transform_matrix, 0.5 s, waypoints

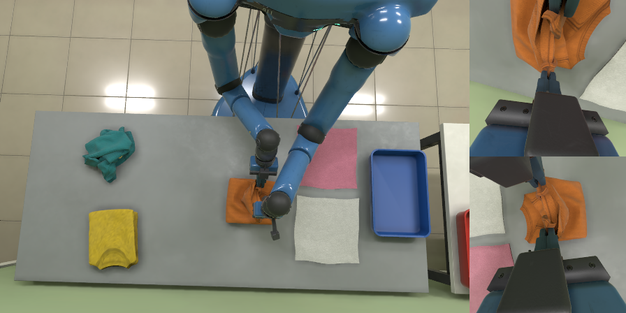R 468 25 127, 54 6 -84, 17 -99 3, 4. L 580 46 128, 17 -14 -98, -16 97 -17, 5. Base. Camera 615 -49 1452, -17 -3 -99, -21 98 1
right matrix: 0.828 0.167 0.535 0.468 0.159 -0.985 0.062 0.025 0.538 0.033 -0.842 0.127; gripper: 0.004
left matrix: -0.973 -0.157 0.166 0.580 -0.182 0.973 -0.145 0.046 -0.139 -0.171 -0.975 0.128; gripper: 0.005
base: 0.000 0.000 0.000

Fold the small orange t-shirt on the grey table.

right matrix: 0.830 0.169 0.532 0.468 0.156 -0.985 0.070 0.022 0.536 0.025 -0.844 0.127
left matrix: -0.974 -0.159 0.161 0.581 -0.181 0.974 -0.137 0.044 -0.135 -0.163 -0.977 0.128; gripper: 0.000
